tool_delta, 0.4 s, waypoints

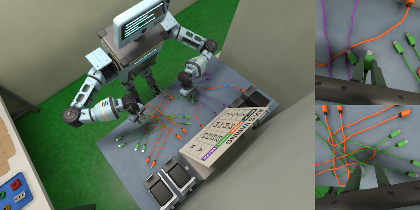R -171 1046 398, 21 97 -15, -57 0 -82, 31. L 164 1125 582, 24 93 -27, -74 0 -67, 17. Base. Camera 1198, -6 90 43, 100 7 0

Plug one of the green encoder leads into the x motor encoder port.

R500500500 L594514440499505501483
